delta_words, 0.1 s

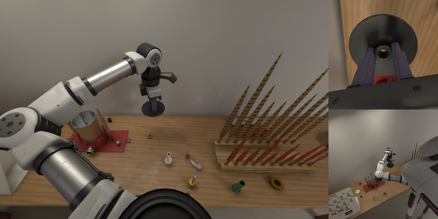R -49 404 431, 0 100 1, 32 1 -95, 26. Base. Camera 617, 0 70 71, 100 0 0

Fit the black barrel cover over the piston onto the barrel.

R left 54 up 22 near 5 cw 12 close 25
